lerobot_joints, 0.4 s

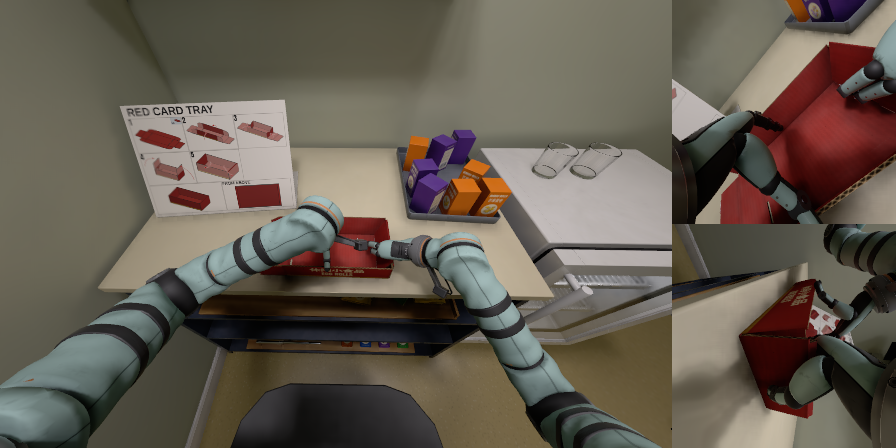R joints 19 26 -16 123 65 -78 -38, 472 -115 28, 64 2 -77, 7 99 9, 20, tips 12 24 103, 17 57 105, 4 56 104. L joints 55 23 -47 113 74 -136 119, 460 25 51, -8 0 -100, -100 -1 8, 81, tips 13 31 88, 18 -91 103, 3 -134 80. Torso joints 234. Base. Head 1 42. Camera 146 0 505, 65 1 -76, 2 -100 0
{"right_j1.pos": 19.4, "right_j2.pos": 26.3, "right_j3.pos": -16.1, "right_j4.pos": 122.9, "right_j5.pos": 65.1, "right_j6.pos": -78.5, "right_j7.pos": -37.7, "right_grip.pos": 25, "right_thumb_x.pos": 11.7, "right_thumb_y.pos": 23.8, "right_thumb_z.pos": 103.4, "right_index_x.pos": 17.4, "right_index_y.pos": 56.9, "right_index_z.pos": 104.6, "right_middle_x.pos": 3.8, "right_middle_y.pos": 55.7, "right_middle_z.pos": 103.9, "left_j1.pos": 54.9, "left_j2.pos": 22.8, "left_j3.pos": -46.8, "left_j4.pos": 113.1, "left_j5.pos": 74.5, "left_j6.pos": -136.5, "left_j7.pos": 119.2, "left_grip.pos": 100, "left_thumb_x.pos": 12.6, "left_thumb_y.pos": 31.4, "left_thumb_z.pos": 88.3, "left_index_x.pos": 18.1, "left_index_y.pos": -91.4, "left_index_z.pos": 103.4, "left_middle_x.pos": 3.1, "left_middle_y.pos": -133.5, "left_middle_z.pos": 79.5, "t1.pos": 234.0, "forward.pos": 0.0, "left.pos": 0.0, "turn_left.pos": 0.0, "pan.pos": 0.9, "tilt.pos": 41.7}

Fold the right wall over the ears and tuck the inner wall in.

{"right_j1.pos": 19.5, "right_j2.pos": 26.3, "right_j3.pos": -16.1, "right_j4.pos": 122.8, "right_j5.pos": 65.2, "right_j6.pos": -78.4, "right_j7.pos": -37.7, "right_grip.pos": 9, "right_thumb_x.pos": 12.6, "right_thumb_y.pos": 25.7, "right_thumb_z.pos": 103.4, "right_index_x.pos": 17.6, "right_index_y.pos": 55.5, "right_index_z.pos": 104.8, "right_middle_x.pos": 3.6, "right_middle_y.pos": 56.9, "right_middle_z.pos": 105.0, "left_j1.pos": 54.6, "left_j2.pos": 22.8, "left_j3.pos": -47.0, "left_j4.pos": 113.3, "left_j5.pos": 75.1, "left_j6.pos": -136.9, "left_j7.pos": 119.8, "left_grip.pos": 100, "left_thumb_x.pos": 13.1, "left_thumb_y.pos": 31.4, "left_thumb_z.pos": 88.4, "left_index_x.pos": 18.1, "left_index_y.pos": -92.3, "left_index_z.pos": 103.3, "left_middle_x.pos": 4.6, "left_middle_y.pos": -120.0, "left_middle_z.pos": 94.4, "t1.pos": 233.7, "forward.pos": 0.1, "left.pos": 0.0, "turn_left.pos": 0.0, "pan.pos": 0.9, "tilt.pos": 41.7}
